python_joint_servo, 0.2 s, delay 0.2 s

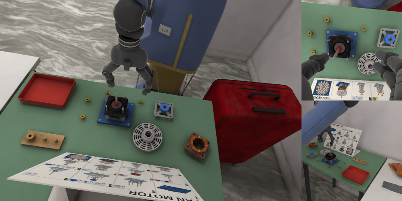R joints 139 29 -113 121 -69 38 77, 596 -81 189, -1 2 -100, -22 98 2, 100, tips 0 -62 177, 15 61 178, -15 60 178. Torso joints 443. Base. Camera 1002 61 688, -60 -7 -80, -29 95 13
arm.servo_j([2.428, 0.514, -1.981, 2.107, -1.209, 0.656, 1.345])
arm.gripper.move(0.100)
arm.move_thumb(0.000, -0.062, 0.177)
arm.move_index(0.015, 0.061, 0.178)
arm.move_middle(-0.015, 0.060, 0.178)
torso.move(0.443)
base.move(0.000, 0.000, 0.000)

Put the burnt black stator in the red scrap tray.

arm.servo_j([2.361, 0.565, -2.041, 2.137, -1.199, 0.542, 1.289])
arm.gripper.move(0.101)
arm.move_index(0.015, 0.061, 0.179)
arm.move_middle(-0.015, 0.061, 0.178)
base.move(0.000, 0.000, -0.001)
